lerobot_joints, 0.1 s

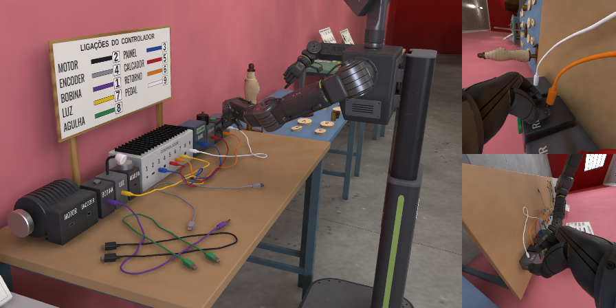R joints 118 95 -117 109 126 -57 -103, 450 -370 223, 58 5 -81, -9 100 0, 14, tips 12 21 104, 13 58 105, 6 36 62, -8 34 55, -18 33 50. L joints 59 0 -69 52 64 -32 -68, 656 -123 57, 67 -8 -74, 9 100 -2, 11, tips 14 -23 104, 13 -57 105, 5 -36 62, -8 -34 55, -18 -33 48. Torso joints 760. Base. Camera -165 1731 652, 36 -87 -33, -92 -39 2
{"right_j1.pos": 117.7, "right_j2.pos": 94.7, "right_j3.pos": -116.7, "right_j4.pos": 109.1, "right_j5.pos": 125.8, "right_j6.pos": -57.3, "right_j7.pos": -103.5, "right_grip.pos": 17, "right_thumb_x.pos": 12.5, "right_thumb_y.pos": 20.7, "right_thumb_z.pos": 104.4, "right_index_x.pos": 12.7, "right_index_y.pos": 57.7, "right_index_z.pos": 105.4, "right_middle_x.pos": 5.7, "right_middle_y.pos": 36.3, "right_middle_z.pos": 61.7, "right_ring_x.pos": -8.3, "right_ring_y.pos": 33.6, "right_ring_z.pos": 55.5, "right_little_x.pos": -18.1, "right_little_y.pos": 33.0, "right_little_z.pos": 50.0, "left_j1.pos": 59.4, "left_j2.pos": 0.2, "left_j3.pos": -68.8, "left_j4.pos": 51.8, "left_j5.pos": 64.2, "left_j6.pos": -31.5, "left_j7.pos": -68.3, "left_grip.pos": 14, "left_thumb_x.pos": 14.2, "left_thumb_y.pos": -22.7, "left_thumb_z.pos": 104.2, "left_index_x.pos": 12.7, "left_index_y.pos": -56.6, "left_index_z.pos": 104.9, "left_middle_x.pos": 5.2, "left_middle_y.pos": -36.2, "left_middle_z.pos": 61.5, "left_ring_x.pos": -7.9, "left_ring_y.pos": -34.1, "left_ring_z.pos": 54.7, "left_little_x.pos": -17.9, "left_little_y.pos": -32.8, "left_little_z.pos": 47.9, "t1.pos": 760.3, "forward.pos": 0.0, "left.pos": 0.0, "turn_left.pos": 0.0}

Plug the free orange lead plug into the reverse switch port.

{"right_j1.pos": 117.7, "right_j2.pos": 94.9, "right_j3.pos": -116.6, "right_j4.pos": 109.3, "right_j5.pos": 125.7, "right_j6.pos": -57.4, "right_j7.pos": -103.4, "right_grip.pos": 18, "right_thumb_x.pos": 12.6, "right_thumb_y.pos": 20.7, "right_thumb_z.pos": 104.4, "right_index_x.pos": 12.5, "right_index_y.pos": 56.9, "right_index_z.pos": 105.3, "right_middle_x.pos": 5.7, "right_middle_y.pos": 36.4, "right_middle_z.pos": 61.9, "right_ring_x.pos": -8.3, "right_ring_y.pos": 33.5, "right_ring_z.pos": 55.5, "right_little_x.pos": -17.6, "right_little_y.pos": 33.2, "right_little_z.pos": 49.5, "left_j1.pos": 57.4, "left_j2.pos": 3.6, "left_j3.pos": -69.8, "left_j4.pos": 60.7, "left_j5.pos": 54.1, "left_j6.pos": -32.8, "left_j7.pos": -57.0, "left_grip.pos": 24, "left_thumb_x.pos": 11.2, "left_thumb_y.pos": -14.9, "left_thumb_z.pos": 104.9, "left_index_x.pos": 12.5, "left_index_y.pos": -57.3, "left_index_z.pos": 104.9, "left_middle_x.pos": 5.2, "left_middle_y.pos": -36.2, "left_middle_z.pos": 62.4, "left_ring_x.pos": -8.0, "left_ring_y.pos": -34.1, "left_ring_z.pos": 54.4, "left_little_x.pos": -17.9, "left_little_y.pos": -32.8, "left_little_z.pos": 49.4, "t1.pos": 760.4, "forward.pos": -0.1, "left.pos": 0.1, "turn_left.pos": 0.0}
